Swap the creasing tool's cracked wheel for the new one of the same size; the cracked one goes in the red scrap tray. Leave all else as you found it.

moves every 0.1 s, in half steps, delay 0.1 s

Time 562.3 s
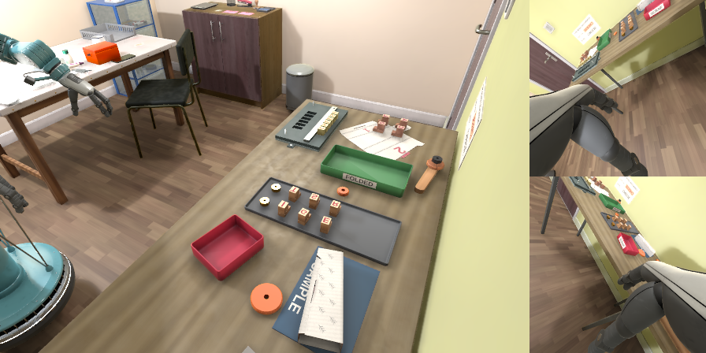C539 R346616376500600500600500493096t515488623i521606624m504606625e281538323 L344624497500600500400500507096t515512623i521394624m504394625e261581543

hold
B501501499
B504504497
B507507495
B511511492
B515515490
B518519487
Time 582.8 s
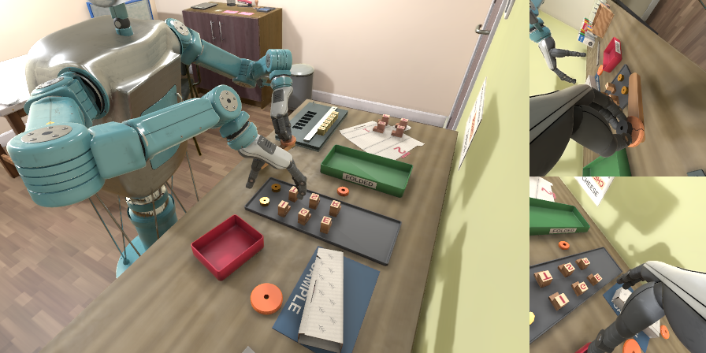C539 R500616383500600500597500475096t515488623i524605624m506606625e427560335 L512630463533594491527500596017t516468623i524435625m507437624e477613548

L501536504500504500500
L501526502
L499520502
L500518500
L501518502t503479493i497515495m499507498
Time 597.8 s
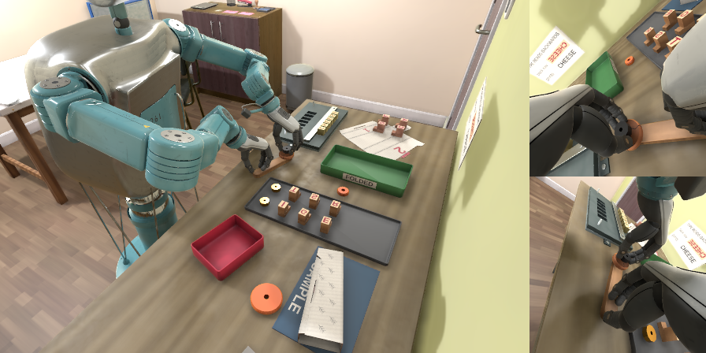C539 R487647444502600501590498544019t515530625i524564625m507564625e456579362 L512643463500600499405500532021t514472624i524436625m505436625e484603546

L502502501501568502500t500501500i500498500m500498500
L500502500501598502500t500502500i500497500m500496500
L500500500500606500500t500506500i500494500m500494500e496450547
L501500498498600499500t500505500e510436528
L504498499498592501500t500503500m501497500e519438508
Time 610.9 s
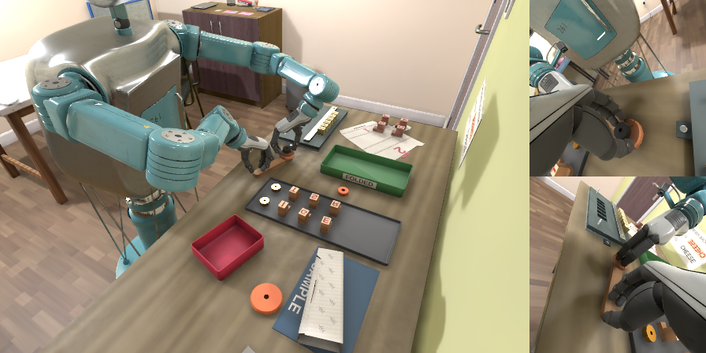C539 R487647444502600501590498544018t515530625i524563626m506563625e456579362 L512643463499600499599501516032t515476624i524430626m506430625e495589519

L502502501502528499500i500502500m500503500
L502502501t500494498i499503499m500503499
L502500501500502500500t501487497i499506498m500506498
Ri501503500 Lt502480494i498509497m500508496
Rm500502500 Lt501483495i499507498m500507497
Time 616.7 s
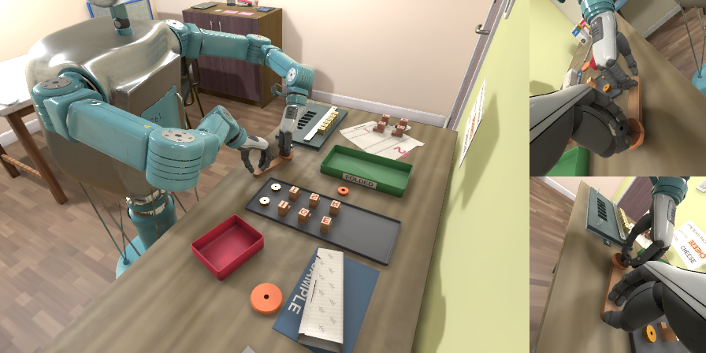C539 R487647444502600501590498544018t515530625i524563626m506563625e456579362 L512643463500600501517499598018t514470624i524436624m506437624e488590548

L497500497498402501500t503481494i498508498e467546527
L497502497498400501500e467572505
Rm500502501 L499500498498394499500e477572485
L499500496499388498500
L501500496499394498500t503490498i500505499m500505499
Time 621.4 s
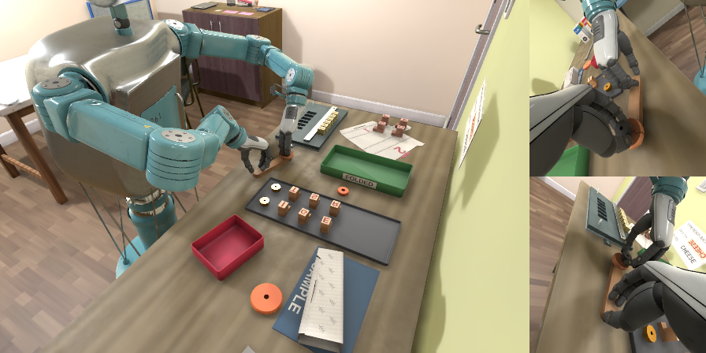C539 R487647444502600501590498544018t515530625i524563625m506562625e456579362 L512643463500600501515499599018t515470624i524436624m506437624e488591548

Ri501505502 L499500498498406501500e473534527
L499502498498404501500e471566506
L499502498500396500500
Rm500502501 L501502498500388500500e493558460
L501500496500392500500t502490497i499505498m500504498
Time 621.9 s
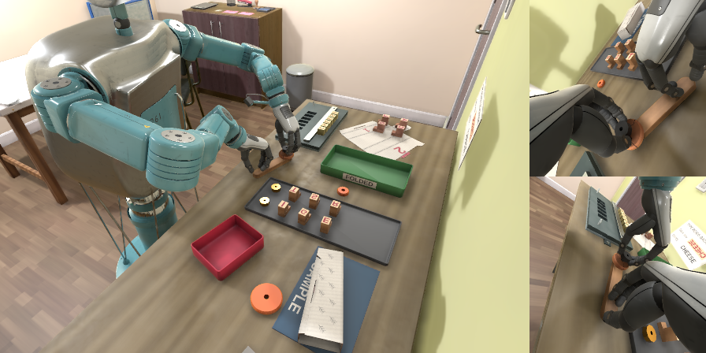C539 R487647444502600501590498544018t515530625i524563625m506563625e456579362 L512643463500600501433499574018t513470624i524437625m506437624e481600554

Rm500502501 L501500498500410500500t500499500i500501500m500501500
L501500498501450498500t500501500i500499500m500499500
Rm500503501 L501500498501506498500t500501500i500498500m500499500
L501502498502558501500t501501500i500498500m500498500
L500502500501592502500t501502500i500497500m500497500
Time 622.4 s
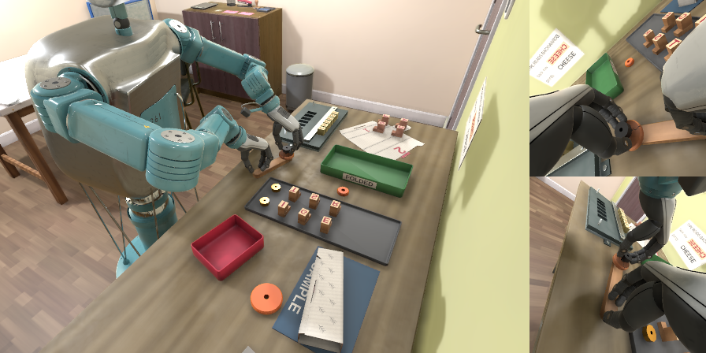C539 R487647444502600501590498544018t515530625i524563626m506563625e456579362 L512642463500600500409500542023t512473624i524435625m506436625e482608545

L499502502499606502500t502505500i500495500m500494500
L502502501500608500500i500495500m500493500e509440534
Rm501502501 L502502501500604500500m500496500e523430513
L506500502498598501500t501501500
Ri501505501 L506500502498596501500
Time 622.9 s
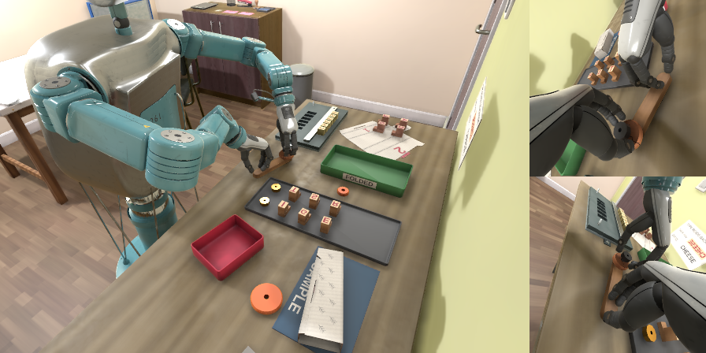C539 R487647444502600501590498544018t515530625i524563626m506563625e456579362 L511643463501600501479499598034t514478624i524429625m506428625e483595554

L502500499499602502500
R497514497 L501500498500610500500
L501500498500616500500e536494409
L500500500500618500500
L500500500500618500500
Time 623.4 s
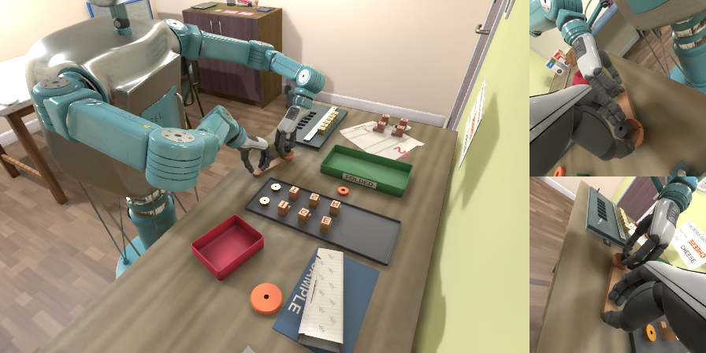C539 R487647444501600500590498544019t515530625i524564625m507564625e456579362 L512642463500600500568500574034t515478624i524429625m506428625e490593539

Rm500502501 L500502500502616501500t500499500i499501500
L500502500502602499500t500495500i499505500m500504500e514478404
R499516498i500504501 L500502500502584499500e509468428
Rm499501500 L502500501502554499500t500496500i500504500m500504500
Lt500496500i500504500m500504500
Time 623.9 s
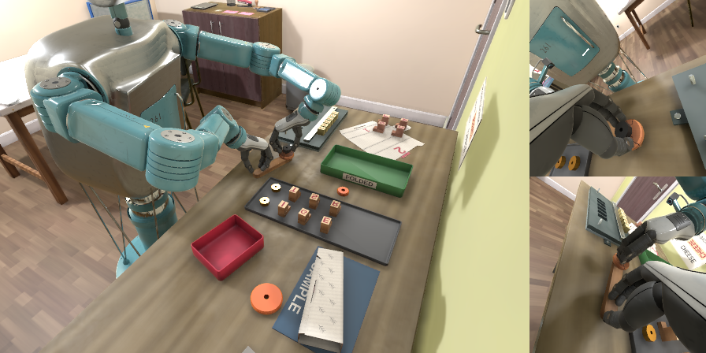C539 R487647444502600501590498544019t515530625i524564625m507564625e456579362 L511642463500600500600500494026t515474624i523433625m506432625e495588515

L502502501500504500500t500496500i500504500m500504500
Ri501504501m500501501 Lt500499500i501500500m501500500
Lt501493498i500503499m500502499
L500502500500492500500t501486496i499506498m500505498
L500502500500468500500t502483494i498508497m499507497
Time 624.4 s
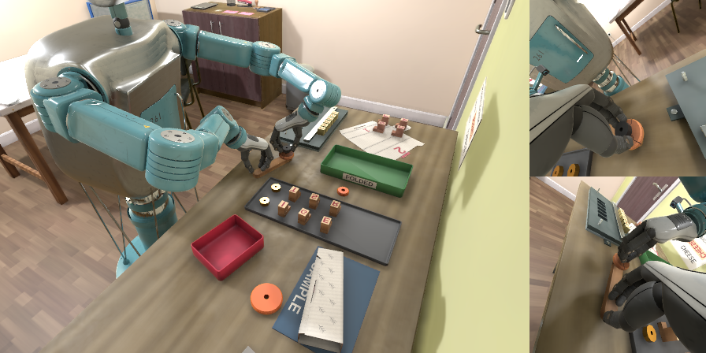C539 R487647444502600501590498544019t515530625i524563625m506564625e456579362 L512642463500600500599500490021t515471624i524436625m507434625e495587512

Ri501504502 L500502500500438500500e501504552
L500502500500410500500t502481494i499509497m499509497
L500500500500394500500i499509498
Ri501504501 L502500501500386500500
Rm501501501 L502502501499384502500t501481494e471504608
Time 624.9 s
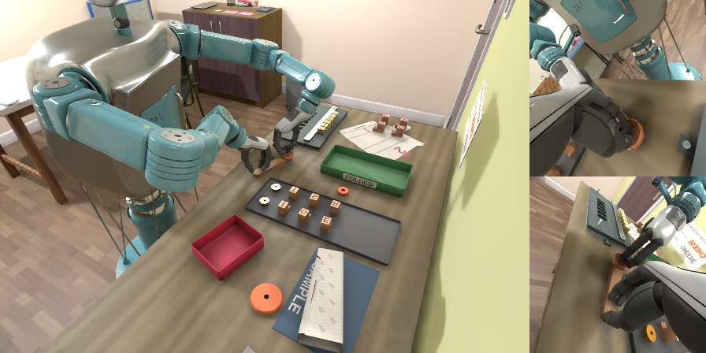C539 R487647444502600501590498544018t515530625i524563626m506564625e456579362 L512642463501600500583499556019t516470624i524437625m506436624e494589528

L502502501499384502500
L502502501500386500500
L502502501500396500500
L502502501498406499500
Ri500504501 L501502498500410500500e479516529
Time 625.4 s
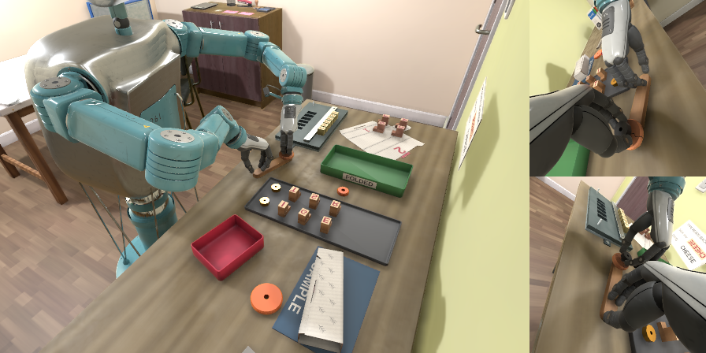C539 R487647444502600501590498544018t515530625i524563626m507564625e456579362 L512642463500600501499499600019t515470624i524437625m506436625e487588551

R496514499 L501504498499406502500e478552510
L502504499499400502500e482566490
R497516497m500501500 L502502499500392500500
Ri500504501 L502502499500392500500t501488497i499506498m500505498
L502502499500406500500t500497500i500501500m500501500
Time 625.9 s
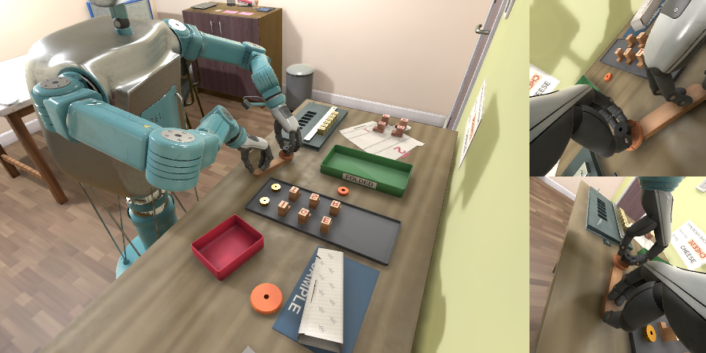C539 R487647444502600501590498544019t515530625i524563626m507564625e456579362 L511642463500600500422500562019t515470624i524437625m505436625e483598552

R499516498 L502502501500438500500t500501500i500499500m500499500
L502502501502494499500t500501500i500498500m500498500
Rm500500501 L502504501502548501500t501501500i500498500m500498500
Ri501504501 L502504501502586501500t500502500i500497500m500498500
L502502501502604501500t500504500i500495500m500496500e494452553
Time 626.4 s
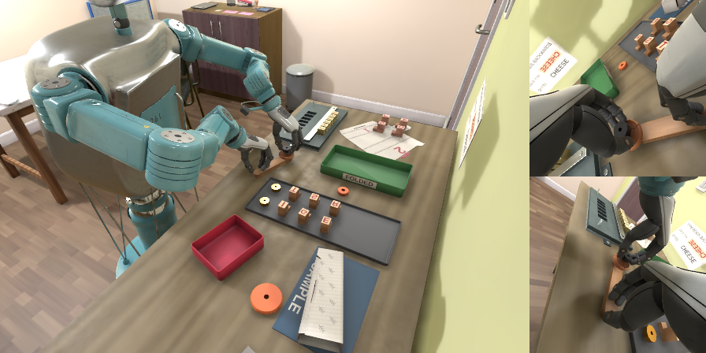C539 R487647444502600501590498544018t515530625i523563625m507564625e456579362 L511643463500600500415500553024t515473624i524435625m506433625e483603548

L502500501500604500500t500505500i500495500
Rm499501501 L504500501499598502500m501497500e508456515
L504500501499594502500t500502500i500498500
L504498499498592501500
L502500499498596501500
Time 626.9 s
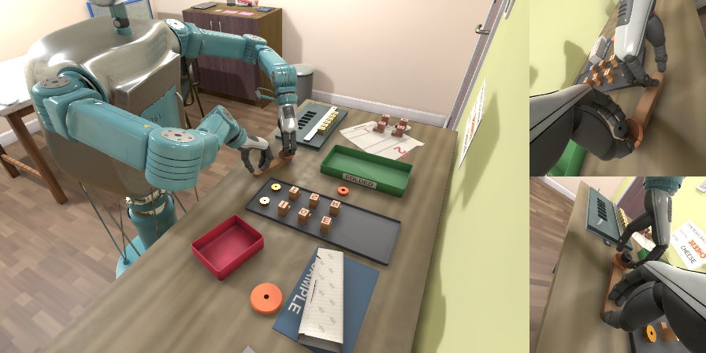C539 R487647444502600501590498544018t515530625i524563625m506563625e456579362 L511643463500600501488499599033t515478624i524429625m506429625e484592554

Ri501505501 L502500499498606499500
L501500498500608500500t500496500i500503500m500503500
L499500498500594500500t500490500i500509500m500509500
Rm501501501 L501500498500562500500t501497500i500501500m500501500
L500500500500504500500i500501500m500500501
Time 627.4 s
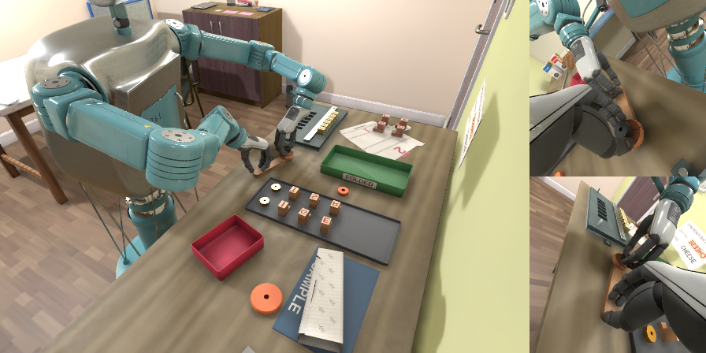C539 R487647444502600501590498544018t515530625i524563625m506563625e456579362 L512642463500600500567500574024t515473624i524434625m507434625e491593538

L500502500500450500500t500501500i500504500m500503500e488498547
Rm500502501 L501502502500412500500t500494499i499503500m500503500
L502502501500394500500t501486497i499506499m500506498
L502500501500394500500t502479494i499508497m499509496
L500500500500400500500i499509497e471506548
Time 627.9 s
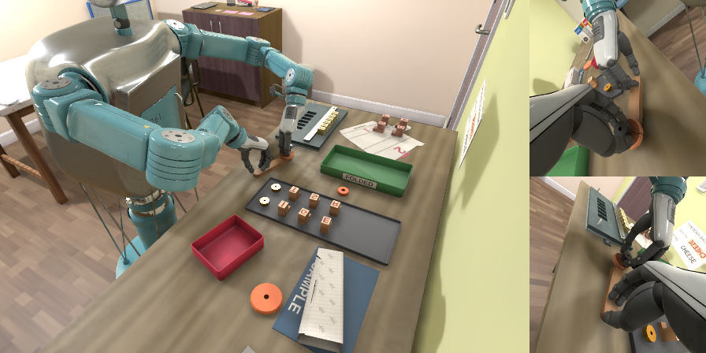C539 R487647444502600501590498544018t515530625i524563625m506563625e456579362 L512643463500600501515499599020t516471624i524436625m507435625e487593548

L499500498500402500500t501481494i499510497m499511496e470538524
L501500498500400500500e472560504
L502498499498396499500
L504496499498388499500m500510496
Ri501505502m501502501 L504496499500394500500
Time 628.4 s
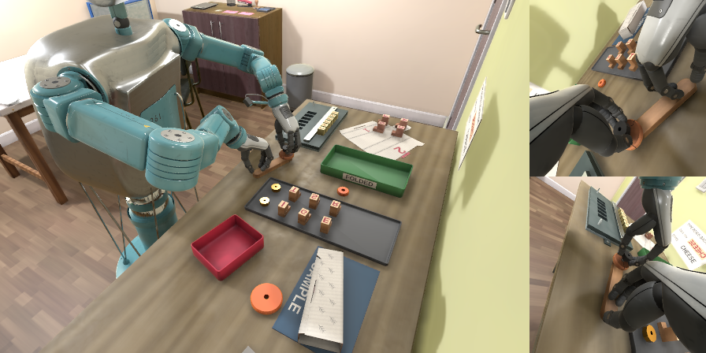C539 R487647444502600501590498544018t515530625i524563625m506563625e456579362 L511642463500600500431500573018t515470624i524437625m506436625e481601553

L502496499500410500500e516528440
L502496501501440498500
L502498501502472499500
L502502501502492501500
hold
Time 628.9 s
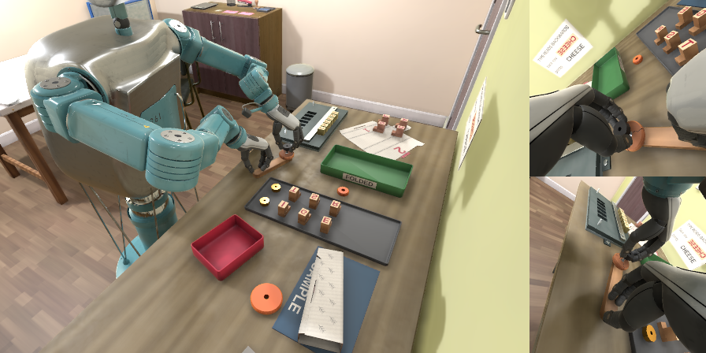C539 R487647444502600501590498544018t515530625i524563626m507564625e456579362 L512641463500600500403500525018t515470624i524437625m506436625e483607542

Rm500501501 L500502500
R497512497 L500500500
R497494497m499501501 L500492500
R500472500t500498500i500507501m499503501 L502478501
R510450509t500492500i500509500m499508500 L504458507
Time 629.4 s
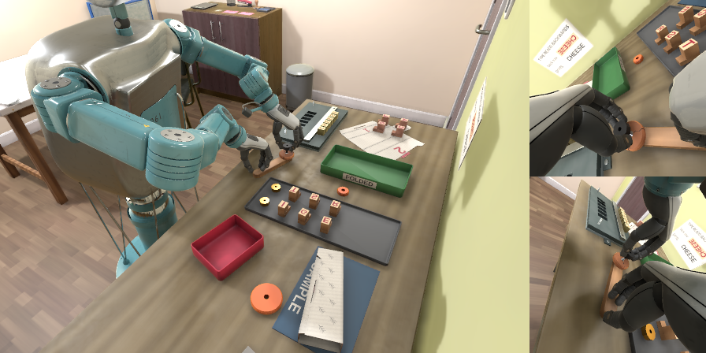C539 R487646443500600500590500544021t515530625i525567627m506565626e456579362 L512640463500600500403500524018t515470624i524437625m506436625e483607541

R521446519t500487500i499510499m500512499 L508446521
R537464530t500483500i500512499m500515499 L522454551
R549484538t500483500i500513499m500516499 L537472578e482464574
R556496544 L544488595e469464589
R557498547 L542494594e462466585
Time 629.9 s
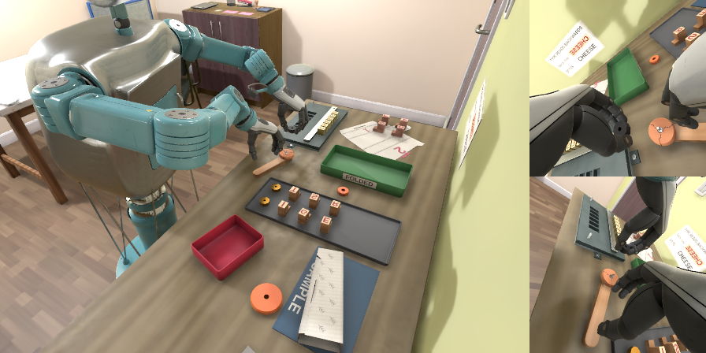C539 R495637450500600500590500544058t515510625i524584626m506584625e460572368 L517630475500600500403500525018t515470624i524437625m506436625e483601550

R556500544 L533498577
R554500543 L525500556
R549502538 L514502529
R542500534 L505500510
R525500520
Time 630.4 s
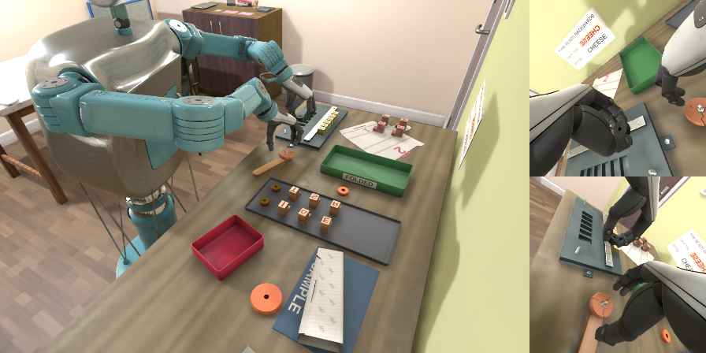C539 R509637461499600500590501544066t515506625i524587626m506587625e465572381 L524629490500600500403500525018t515470624i524437625m506436625e476595564

L500500500
hold
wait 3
R500502500
hold
hold
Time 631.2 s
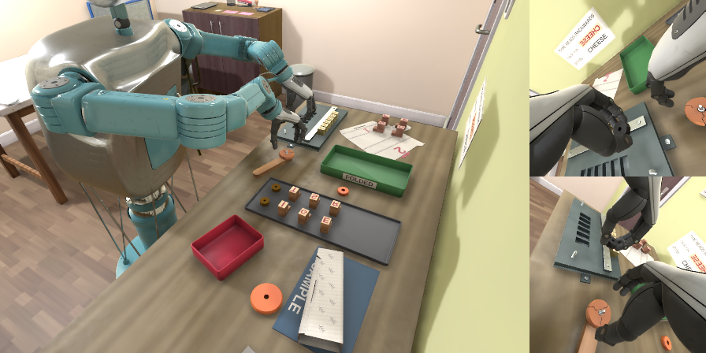C539 R511637463500600500590500544066t515506625i524587626m506587625e465573385 L524629490500600500403500525018t515470624i524437625m506436625e476595565

hold
R501516498
R499532498
R499538498
R500534500
R500530500
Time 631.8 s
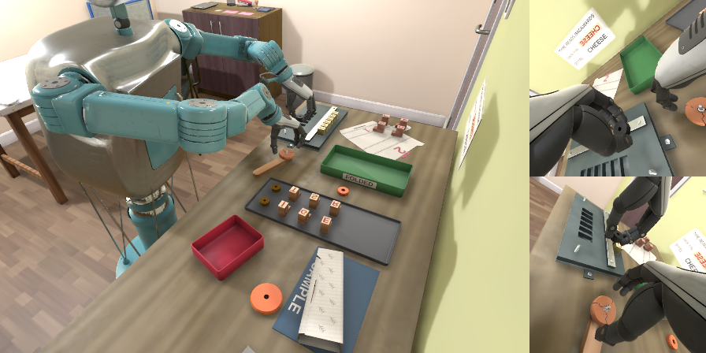C539 R511642463500600500590500544066t515506625i524587626m506587625e465576385 L524629490500600500403500525018t515470624i524437625m506436625e476595565

R500524500
R500514500
hold
hold
Rt500502500i500498500m500497500
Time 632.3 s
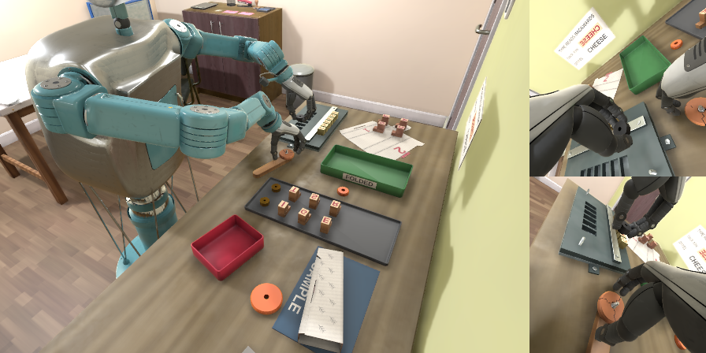C539 R511647463500600500590500544066t515506625i524587626m506587625e465579385 L524629490500600500403500525018t515470624i524437625m506436625e476595565

Rt500508500i500492500m500492500
Rt500511500i500488500m500488500
Rt500511500i500489500m500489500
Rt500508500i500495500m500495500
Rt500498500i499501500m501500500
Rt501504499i499497499m500498499
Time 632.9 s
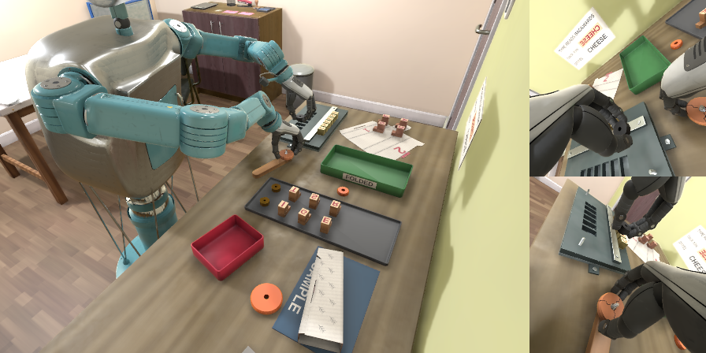C539 R511647463500600500590500544046t515516625i524576626m506576625e465579385 L524629490500600500403500525018t515470624i524437625m506436625e476595565

Rt501510499i499493499m500495499
Rt501515497i499491498m500492498
Ri499492499
Rt501516497i499490499m500492498
hold
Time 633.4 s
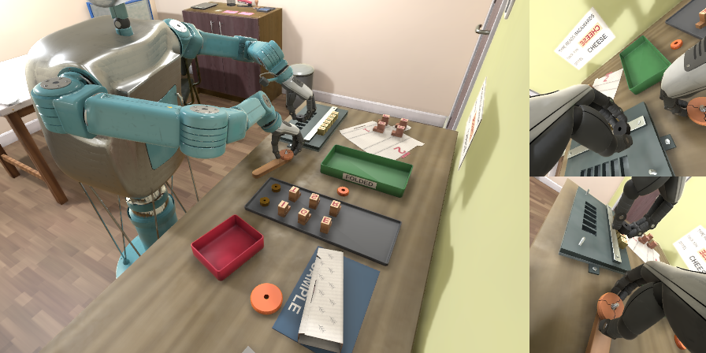C539 R511647463500600500590500544043t515517624i524575625m506575625e465579385 L524629490500600500403500525018t515470624i524437625m506436625e476595565

hold
hold
hold
R500490500
R500480500
R500470500
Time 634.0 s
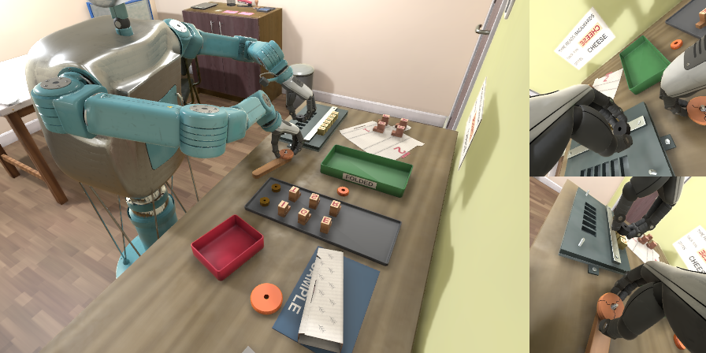C539 R511646463500600500590500544043t515517624i524574626m506574625e465579385 L524629490500600500403500525018t515470624i524437625m506436625e476595565

R501466498
R501462498
R500464500
R499478502
R500492500
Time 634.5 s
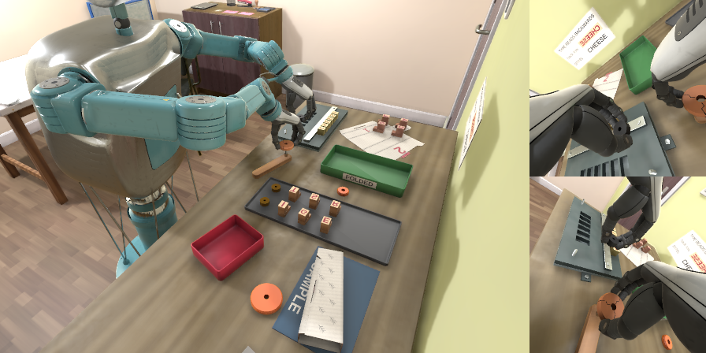C539 R511637463500600500590500544043t515517624i524574626m506574625e465573384 L524629490500600500403500525018t515470624i524437625m506436625e476595565

hold
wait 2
B500497500
B499489500
R500500500 B498478500
B498466499
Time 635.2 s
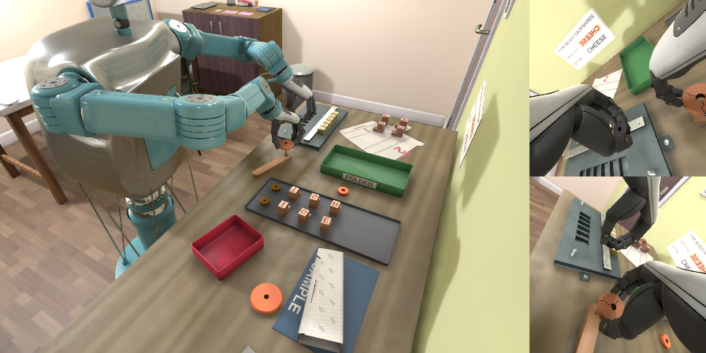C539 R511637461500600500590500544043t515517624i524574626m506574625e465573382 L524629489500600500403500525018t515470624i524437625m506436625e475595563

B497456499
B497448500
B496442500
B496438500
B496435500
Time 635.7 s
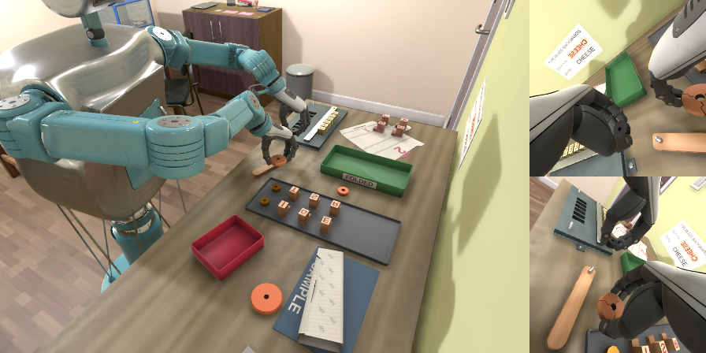C539 R503637438500600500590500543043t515517624i524574626m506574625e457573359 L516629465500600500403500525018t515470624i524437625m506436625e467595539

B496435500
B496438500
B496442500
B497449500
B497457500
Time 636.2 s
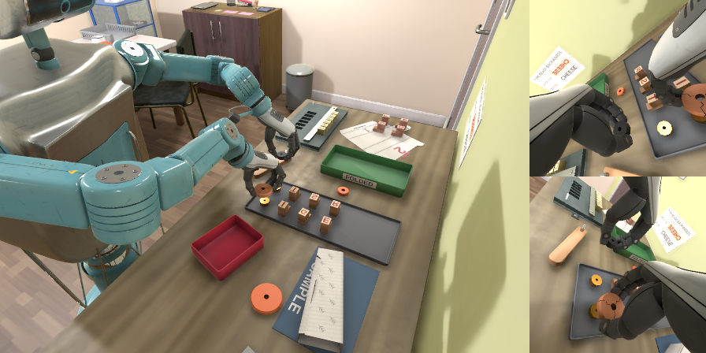C539 R492636405500600500590500543043t515517624i524574626m506574625e446573326 L505629432500600500403500525018t515470624i524437625m506436625e456595506

B498466500
B499477500
B499489500
hold
hold
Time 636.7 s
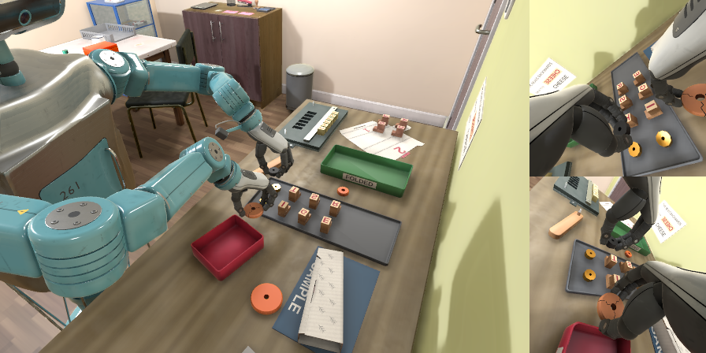C539 R487636389500600500590500543043t515517624i524574626m506574625e441573310 L500629416500600500403500525018t515470624i524437625m506436625e451595491

hold
hold
hold
hold
R491490489500502500500
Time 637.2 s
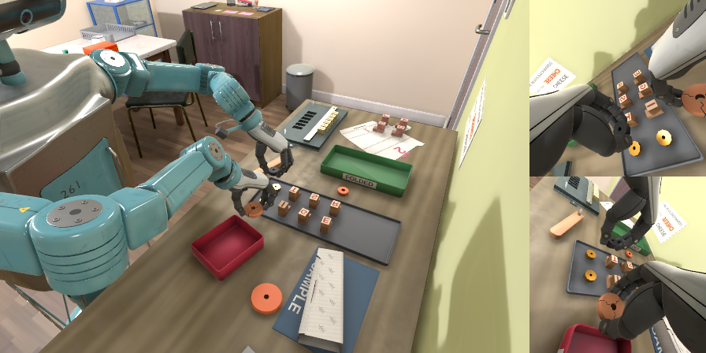C539 R487637390500600500590500543043t515517624i524574626m506574625e441573311 L500629417500600500403500525018t515470624i524437625m506436625e451595491

R478482477500504500500
R462480459500506500500
R450486445500508500500
R444496437500510500500
R443508439500510500500
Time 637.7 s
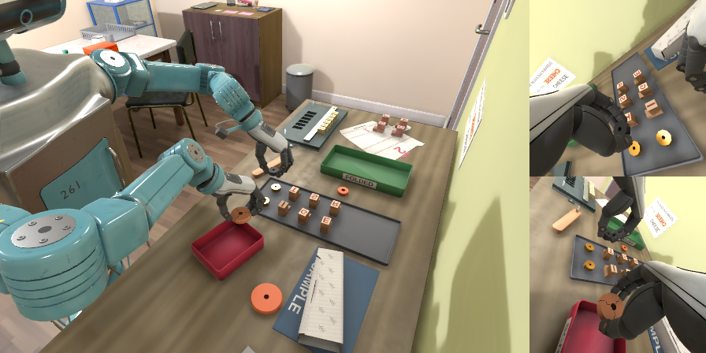C539 R478633380501600500592499539043t515517624i524574626m506574625e438570302 L500629417500600500403500525018t515470624i524437625m506436625e451595491

R456516453499508502500
R469520470499506502500t500516497i500491498
R486514485
hold
hold
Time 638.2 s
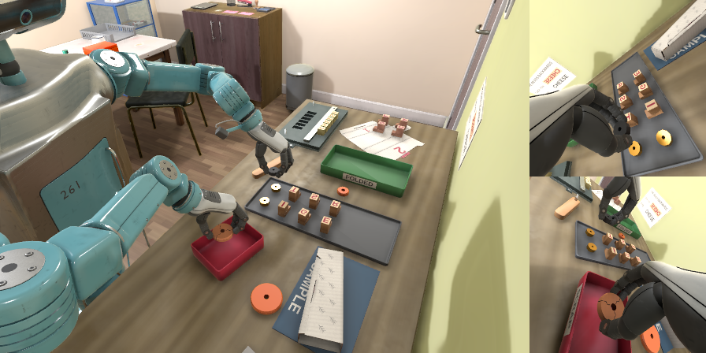C539 R470636371500600500594500534043t514517624i525574625m506574625e434572292 L500629417500600500403500525018t515470624i524437625m506436625e451595491

R500500500
hold
R501512498
R501532496
R501548496
R501554496t502516498
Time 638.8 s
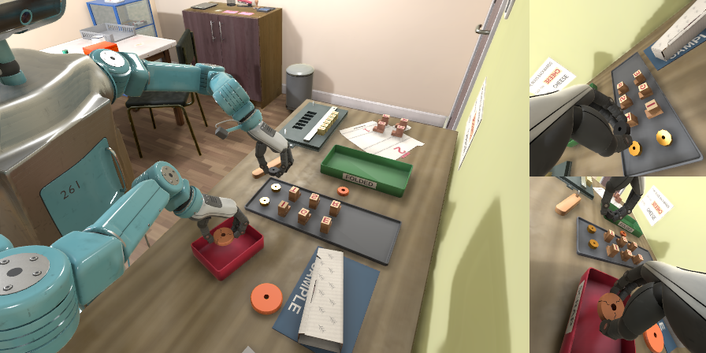C539 R470641371500600500594500534043t514516624i525574625m506574625e434574292 L500629417500600500403500525018t515470624i524437625m506436625e451595491

R500546500
R500534500
R500520500t501508499i499496499m500496499
Rt500500499i500501500m500501500
Rt500499500
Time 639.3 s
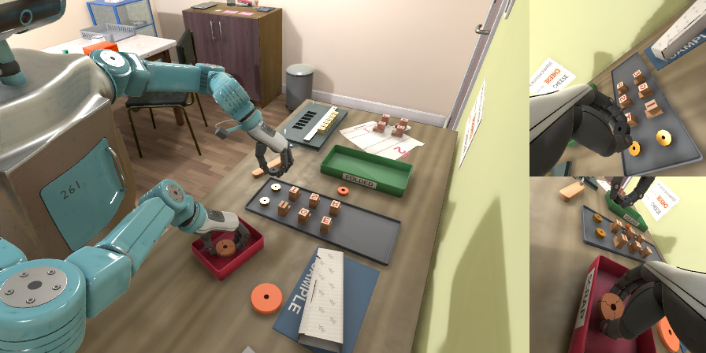C539 R470650370500600500594500534044t514516624i525574625m506574625e433580292 L500629417500600500403500525018t515470624i524437625m506436625e451595491

Rt500499500i500502500m500502500
Rt500499500i500502500m500502500
Rt500498500i500503500m500503500
Rt500497500i500505500m500504500
Rt501498500i499504500m500504500
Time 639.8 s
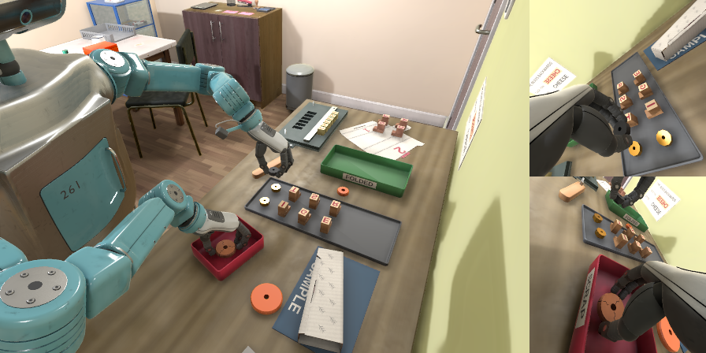C539 R470650370500600500594500534050t514513624i525577625m507578625e433581292 L500629417500600500403500525018t515470624i524437625m506436625e451595491

Rt501500500i499503500
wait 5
R501500502
hold
hold
R499500502
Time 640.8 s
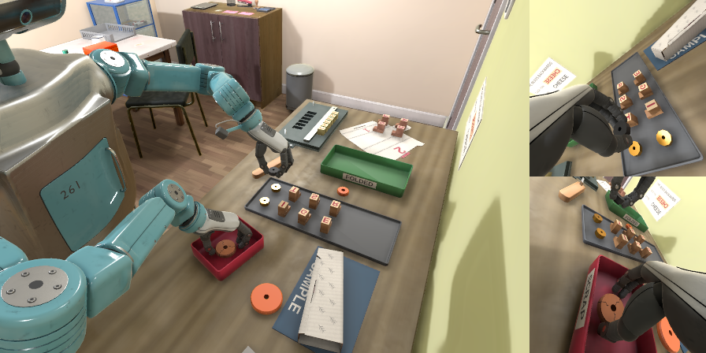C539 R470650371500600500594500534054t515512624i524581625m507581625e433581293 L500629417500600500403500525018t515470624i524437625m506436625e451595491

hold
hold
R500490500
R500476500
R501452498
R504434495
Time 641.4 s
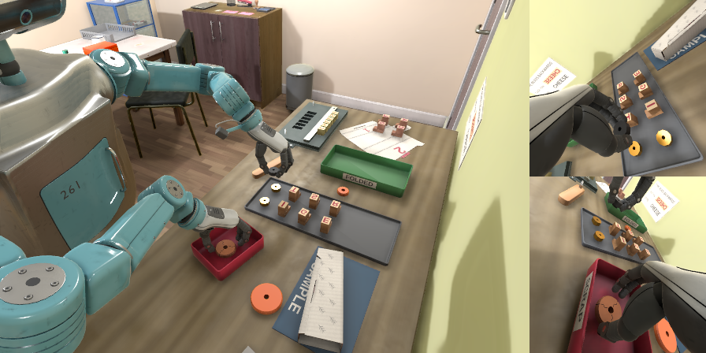C539 R470646371500600500594500534054t515512624i524581625m507581625e434579293 L500629417500600500403500525018t515470624i524437625m506436625e451595491

R519430470500506500500
R536442442500512500500t501498500i500503500m500502500
R550466419500514500500t501495500i500505500m500505500
R558486411500516500500
R562498406500518500500
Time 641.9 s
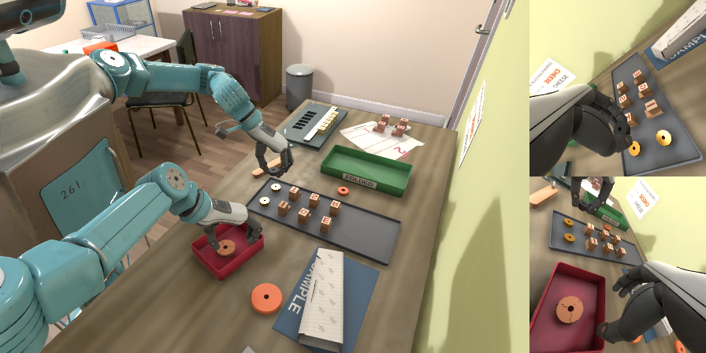C539 R478633358500600500597500526060t515510624i524585625m507584625e430569285 L500629417500600500403500525018t515470624i524437625m506436625e451595491

R560500405500518500500
R561500403500518500500t500499500
R561500403498518499500 Lt501480493i497509497m500509496
R560500405498520499500
R559500407500520500500
